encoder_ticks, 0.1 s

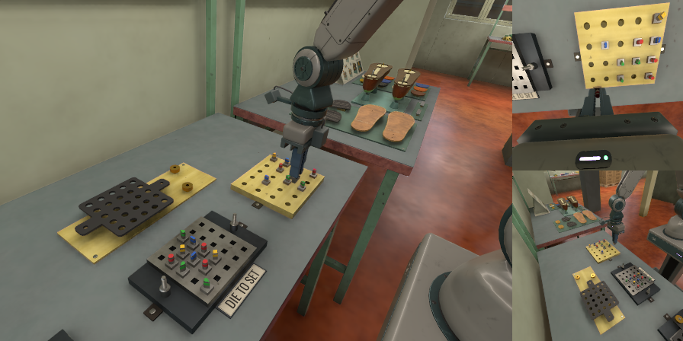R joints 26 24 8 125 -7 32 -18, 441 -132 107, 0 -1 -100, 10 -100 1, 8. Torso joints 545. Base. Camera 208 360 448, 48 -69 -55, -78 -62 9
2343,2318,2141,3467,1970,2410,1842,8,545,0,0,2048

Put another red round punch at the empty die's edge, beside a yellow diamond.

2265,2297,2147,3507,1972,2393,1925,0,545,0,0,2048
